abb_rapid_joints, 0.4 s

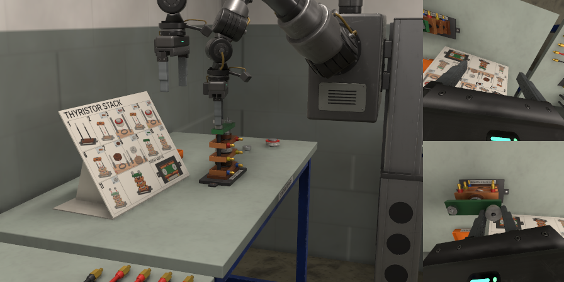R joints 127 -13 -124 106 -40 25 -163, 415 47 192, 0 0 -100, -20 98 0, 33. L joints 143 39 -129 118 -70 34 161, 449 311 328, 0 0 -100, 0 100 0, 110. Torso joints 748. Base. Camera -77 1574 487, 31 -92 -22, -95 -32 0
T_ROB_R: MoveAbsJ [127.2,-13.2,-123.8,105.7,-40.1,24.5,-162.8], vmax, fine, tool0;
T_ROB_R: g_MoveTo 33.1;
T_ROB_L: MoveAbsJ [143.1,39.2,-129.1,118.0,-70.4,33.6,160.7], vmax, fine, tool0;
T_ROB_L: g_MoveTo 110.0;
Set_torso [748.4];
Set_base [0.0,0.0,0.0];

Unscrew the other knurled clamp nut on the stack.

T_ROB_R: MoveAbsJ [127.7,-13.4,-124.6,105.8,-38.9,24.7,-170.5], vmax, fine, tool0;
T_ROB_R: g_MoveTo 48.1;
Set_base [0.1,0.0,0.0];
